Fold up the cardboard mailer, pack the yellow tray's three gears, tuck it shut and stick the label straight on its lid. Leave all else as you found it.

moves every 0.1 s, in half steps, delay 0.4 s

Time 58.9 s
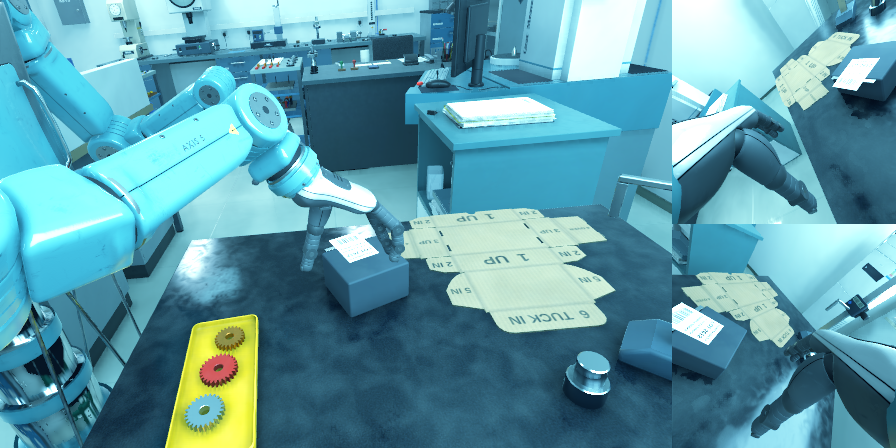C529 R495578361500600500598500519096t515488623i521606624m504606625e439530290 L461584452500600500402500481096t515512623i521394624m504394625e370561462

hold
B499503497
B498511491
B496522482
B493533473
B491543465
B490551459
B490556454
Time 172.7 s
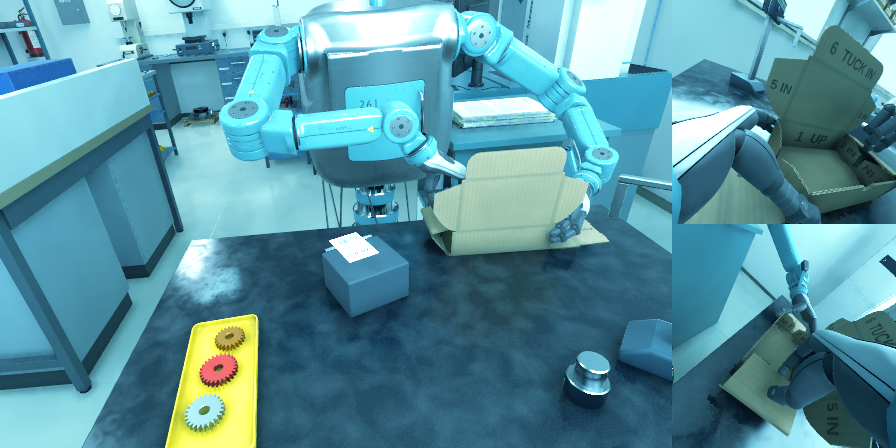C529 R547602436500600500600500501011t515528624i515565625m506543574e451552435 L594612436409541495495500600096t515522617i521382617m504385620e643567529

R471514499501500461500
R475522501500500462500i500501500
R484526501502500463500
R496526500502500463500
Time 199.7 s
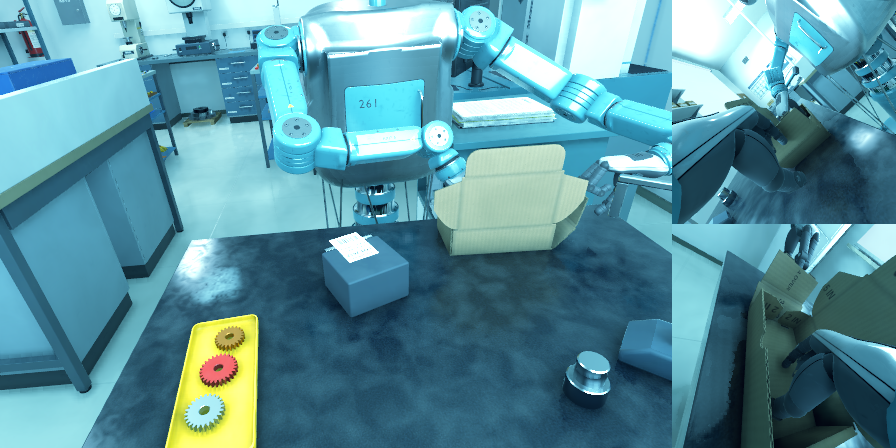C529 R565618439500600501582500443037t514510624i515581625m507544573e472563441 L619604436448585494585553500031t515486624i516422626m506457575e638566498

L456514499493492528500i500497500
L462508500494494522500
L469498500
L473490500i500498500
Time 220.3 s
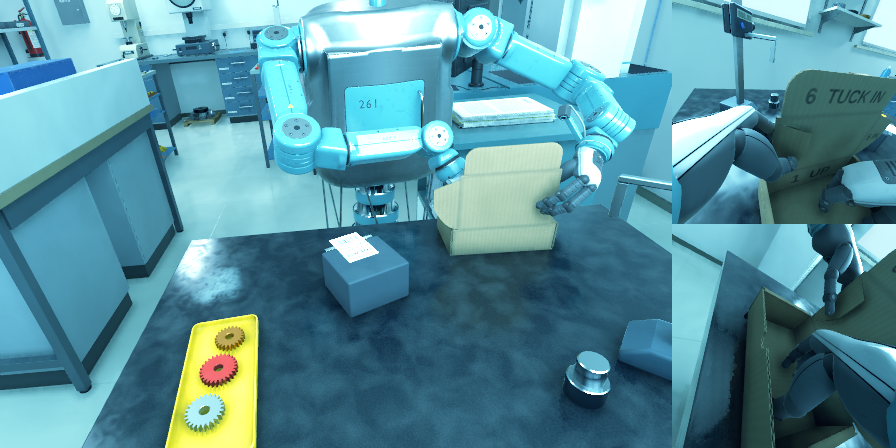C529 R565618439500600501582500443037t514510624i515581625m507544573e472563440 L589595422423564499500500600004t515463623i521445624m504444624e647560516

L532502507t500515500i500485500m500486500
R494520499 L538502509t501524501i499479500m500479500
R494508499 L548500510t500519501i500481500e509482513
R494490499 L557502512t500510501i500490501m500490501
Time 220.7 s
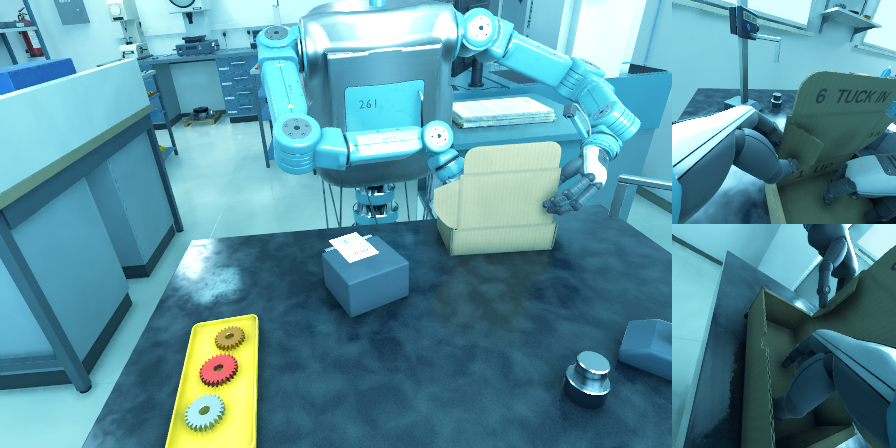C529 R565618439500600501582500443037t514510624i515581625m507544573e472563440 L592595424423564499500500600012t515467623i521440625m504440624e647558518

R496462498 L563500513m500497501
R500434500i500501501m500500501 L557500514t500499500
R495424502e498460481 L535500510
R485424504e490458480
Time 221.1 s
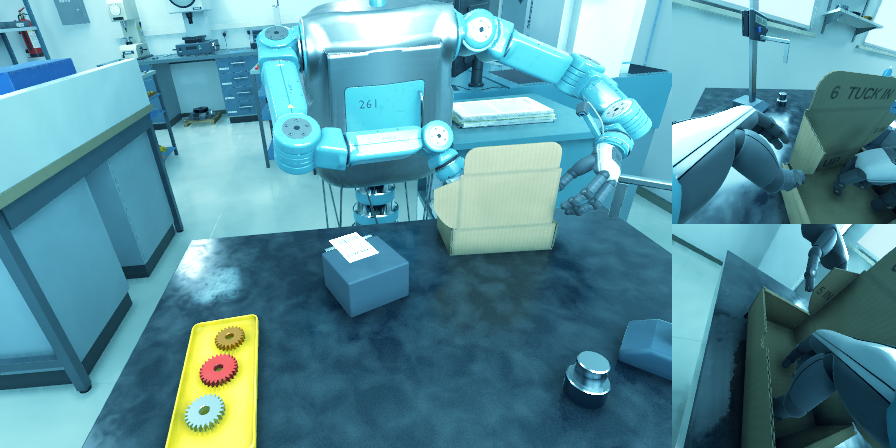C529 R564617439500600501582500443036t514511624i515582625m507544573e472563440 L601595426423564499500500600052t515487624i521420625m504420625e649556521

R466430510e475464483
R455444516500500500500e464474487 L498502499
R469470509
R489492504
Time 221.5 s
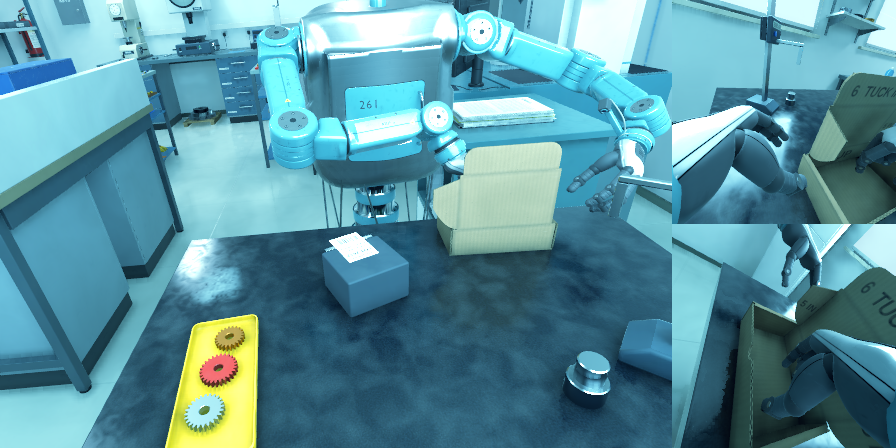C529 R564606440500600500582500443037t515511625i515583626m507544574e471558438 L612595429423564499499501600057t515489624i521417626m504417625e650553524

hold
hold
hold
hold
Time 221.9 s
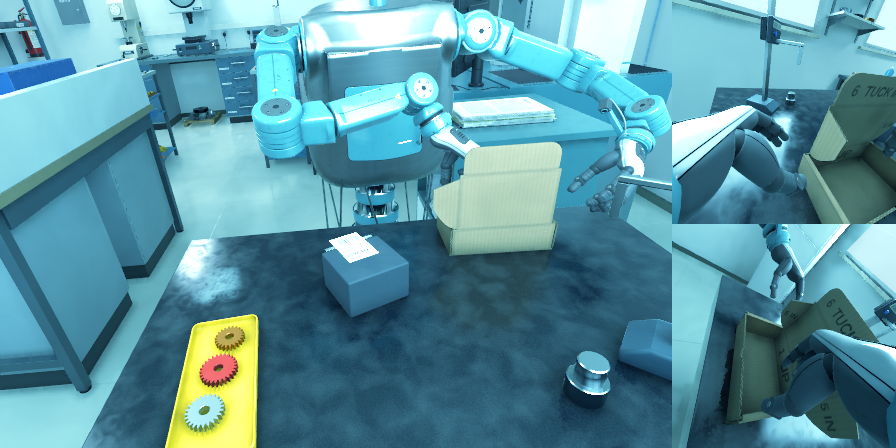C529 R556594442500600500582500443037t515511625i515583626m506544574e466552435 L612595429423564499500500600057t515489624i521417626m504417625e650554524

hold
L501500503
hold
L500500500
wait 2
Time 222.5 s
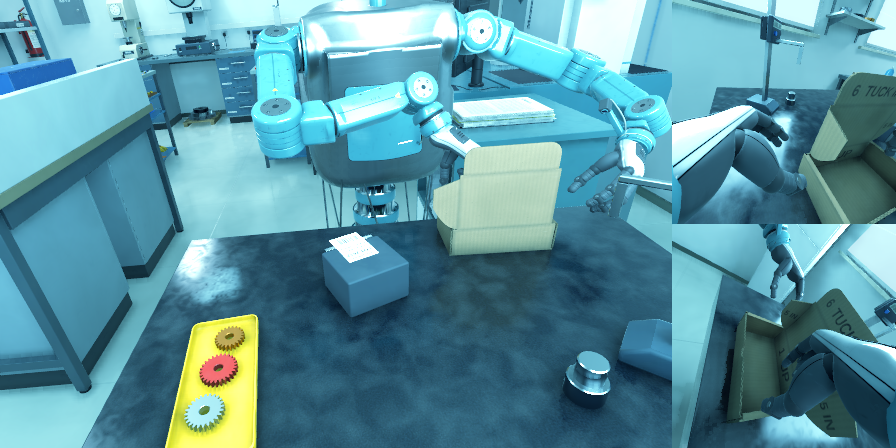C529 R556594442500600500582500443037t515511625i515583626m506544574e466552435 L612595429423564500500500600057t515489624i521417626m504417625e650554524

Rt500499500i501501500m500500501
Rt500493501i502508501m499501514
Rt500485500i504516500m498515535
Rt501481499i505517499m498545547
Rt501483498i504514498m499554536
Ri503508498m500544516
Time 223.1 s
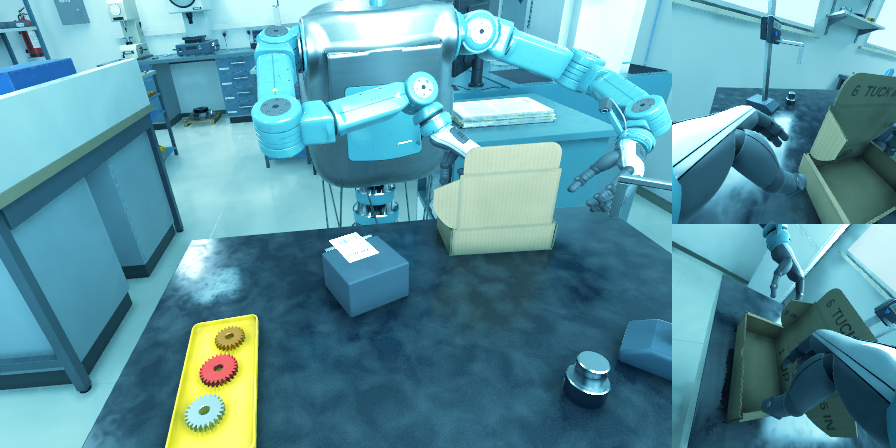C529 R556594442500600500582500443037t515511625i515583626m506544574e466552435 L612595429423564500500500600057t515489624i521417626m504417625e650553524

Ri501504499m500526502
Rm500513500
hold
hold
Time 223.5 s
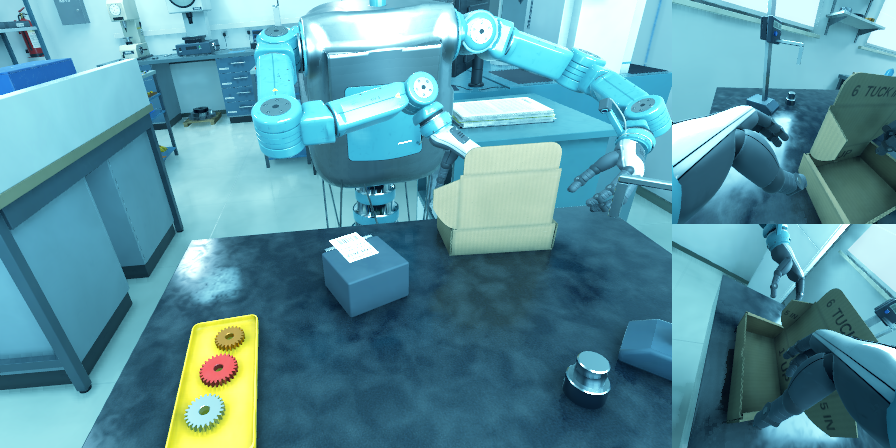C529 R556594442500600500582500443083t515492624i520602625m504579623e466552435 L612595429423564500500500600057t515489624i521417626m504417625e650553524

R488502503504510491500t500504501i500499500m500499499 L494476526496510489500
R475506506508518484500t500511502i500493501m500493500 L487454549492522480500
R466506506511522481500t499516501i500488501m500488500 L481448558489526477500
R466506506512522479500t499514500i500486500m500487500 L478458554486526478500e522382515
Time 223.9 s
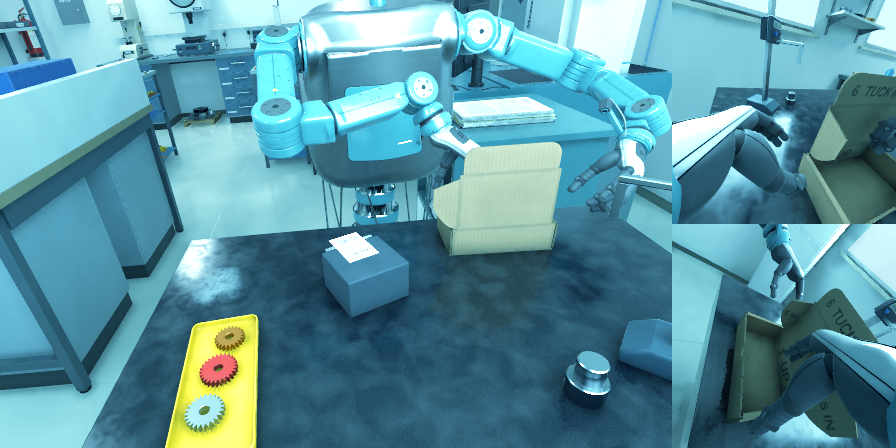C529 R556594442500600500582500443096t516488623i521605624m504606626e466552435 L612595429423564500500500600057t515489624i521417626m504417625e650553524

R465506503510522478500t500510500i500488500m500488500 L475468548488528479500e513358491
R463506502510522480500t500511500i500489500m500488500e465516517 L471476542489528477500e501376485
R462506500511524481500t500514500i500487500m500488500e445528522 L475484539489526477500e495422497
R461504497511522481500t500513500i500488500m500488500 L475494534489524477500e495462506
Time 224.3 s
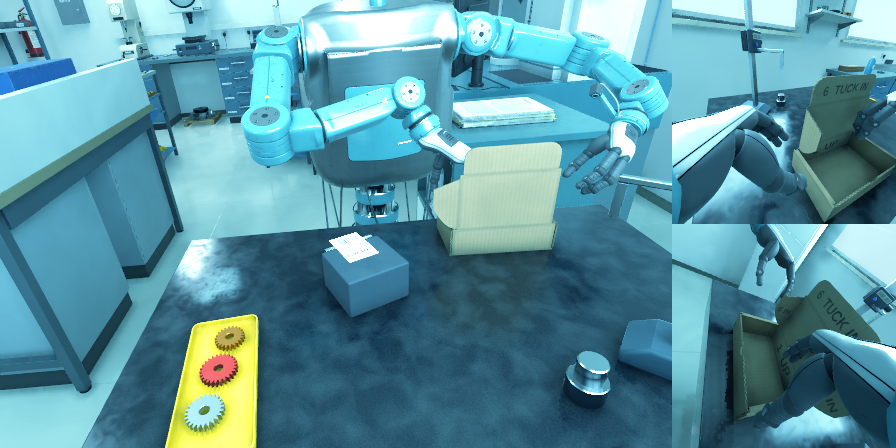C529 R552595443510599505575496434086t516497625i521598625m504600625e459556436 L610588437432573505512505599057t515489624i521417626m504417625e653541528

R461502494510522480500t500510500i500489500m500488500 L468500529489526477500e498486508
R460504492510522480500t500502500i500498500m500499500 L465506523489526477500e499496497
R461504488511522481500t501510498i500493499m500496499 L464514514489526477500e501498485
R462504486511522481500t500501500i500498500m500497500 L463520507489526477500e500492469
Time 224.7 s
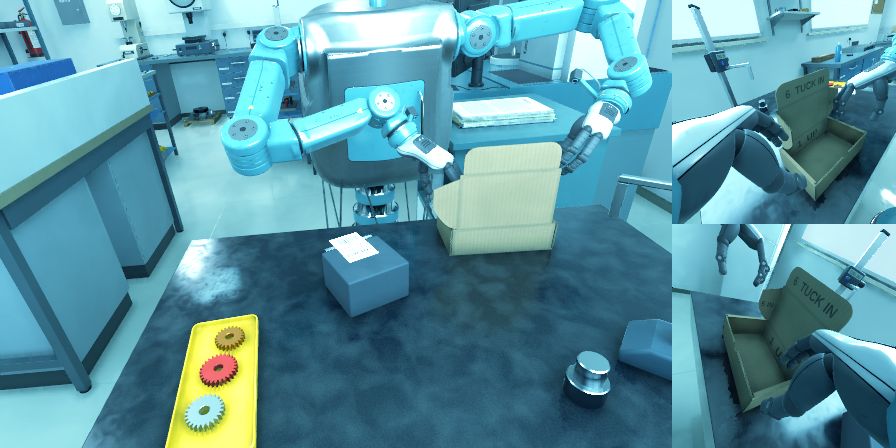C529 R545596444526596509562491422056t515512625i521583625m504584625e447563440 L605583447447584509532510594057t515489624i521417626m504417625e654516527

R463502484510522478500t500506499i500494499m500496499 L461524497489526477500e498484453
R463502480510524478500t499497501i500501501m500499501 L459528489489526477500
R465502476510522480500i500501500m500499500 L452532479489526477500
R468502474511522481500 L450538471488526479500
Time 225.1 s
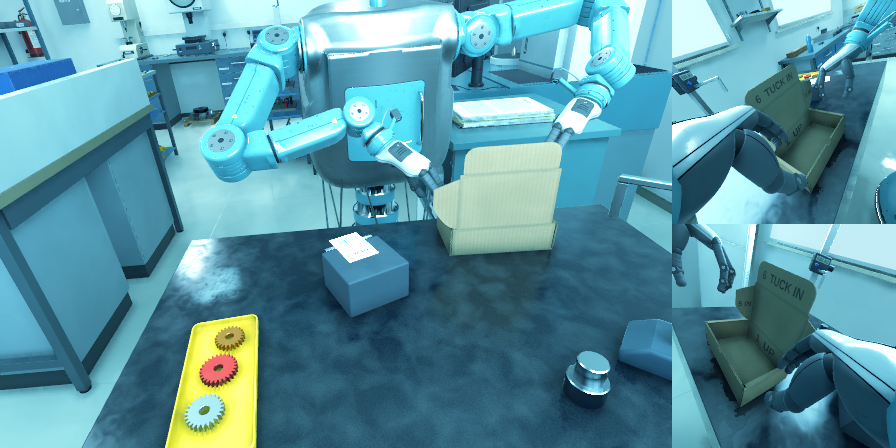C529 R538596442539591511549489413040t515520625i521574625m504577625e434567448 L600584451462592510549511586057t515489624i521417626m504417625e654514527

R471500468511522481500t500499500 L446544460488526479500
R475500464510522480500 L448548455488524479500
R478500458510522480500 L458556462490518484500
R482500454510522480500 L475566474494510490500
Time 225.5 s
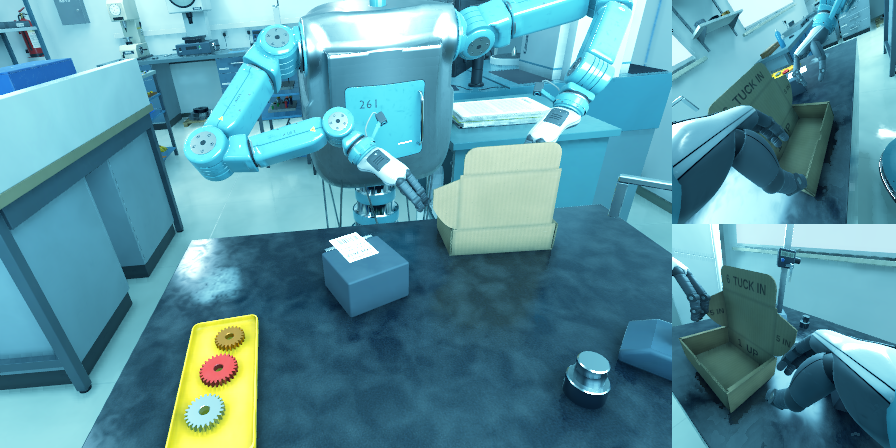C529 R530596438556582510530491405034t515523624i521571625m504573625e423569456 L591591449483598507568506573057t515489624i521417626m504417625e651507511

R491498445509522482500e496500505 L491572487497504496500e458530431
R499498433509518486500 L500572496e485552457
R511496421504510491500 L503556499e501546479
R526496419 L502538501e501534489
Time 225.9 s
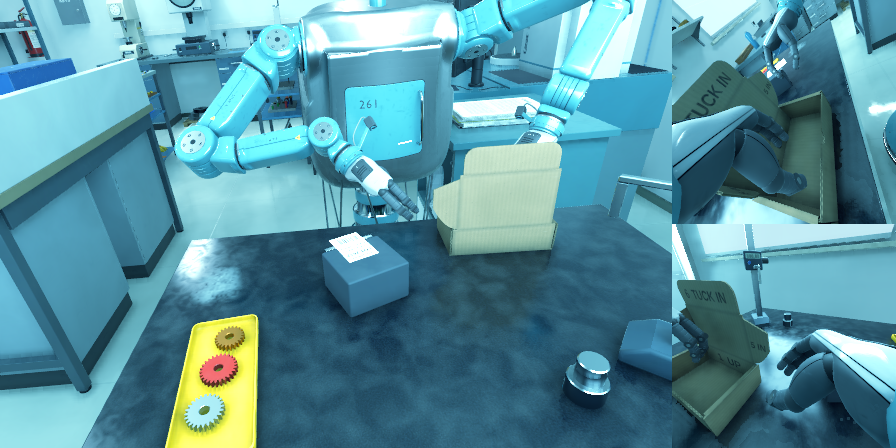C529 R525596430569572506513495401034t515522624i521571625m504572625e416570462 L581601441498600501580501559057t515489624i521417626m504417625e635497482

R557498447 L502528501e500528491
R579498485 L500522500e499520493
R568502520 L504522502i500499500e499518493
R541502540 Le502516496
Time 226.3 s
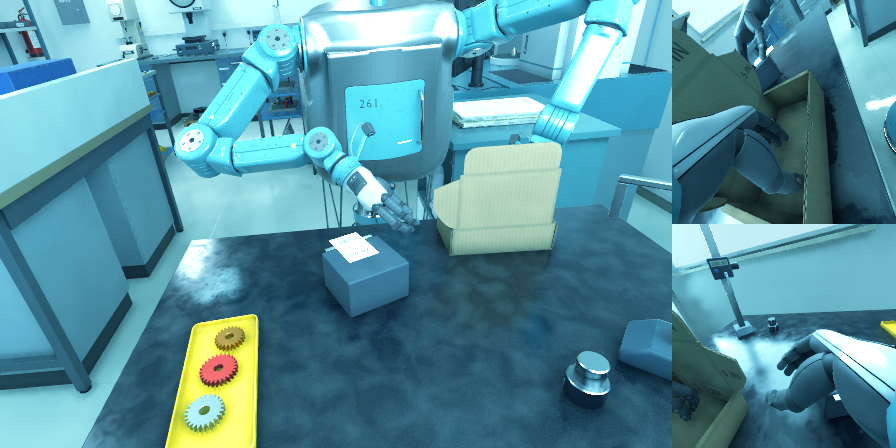C529 R525595416577564501500500400034t515522624i521571625m504572625e418569460 L579616439500600500582500558057t515489624i521417626m504417625e629505471

R518506546 Li500498500
R510500543 Li500497500
R513504542t501498500 Lt500497501m500497501
R520502536
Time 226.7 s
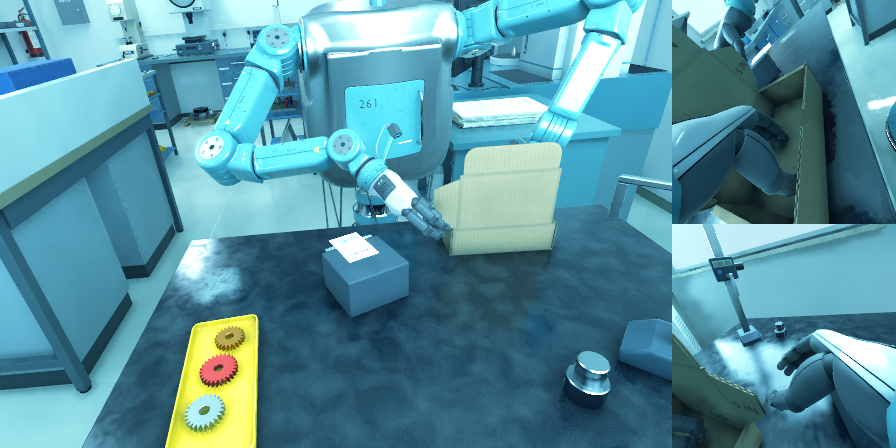C529 R538594411577564500501500400034t515522624i521571625m504572625e431573454 L579618439499600499582501558057t515491624i521419625m504418625e630508470

R528502529t500494501 Li500496500
R533502518t501492501
R533500509t501491501 Lt500497500m499497500
R532500502t502492501
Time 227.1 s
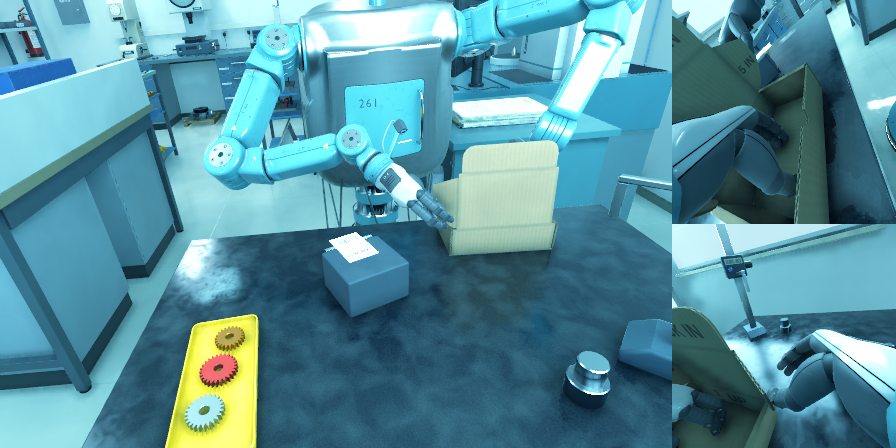C529 R541595420577564500500500400030t515526624i521571625m504572625e433577457 L579618439500600500582501558057t515491624i521419625m504418625e630508471

R521500499 Lt500496500m499496501
hold
Rt502499500 Li500497501
R504502497t502500500
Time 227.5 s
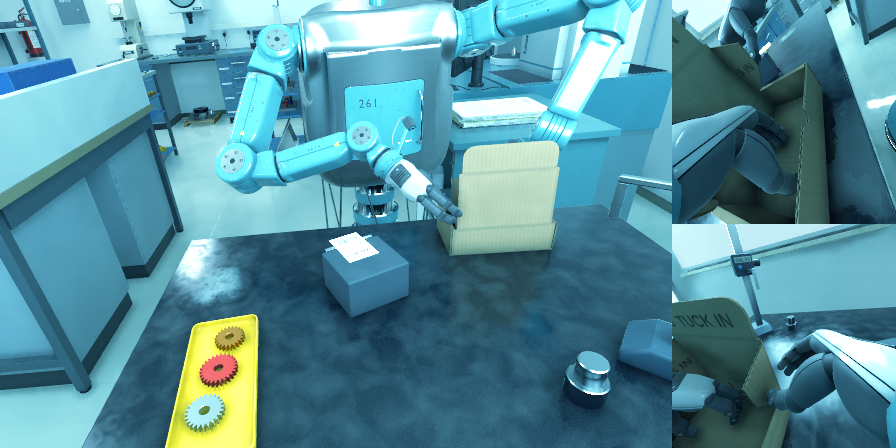C529 R547595425577564500500500400034t514522624i521571625m504572625e439580457 L579618439500600500582500558057t515490625i521417625m504418625e629508470

Rt502501500
Rt501503500i500498500m500498500
R511500496t500509500i500492500m500492500
R520500496t500512500i500489500m500489500e519498489
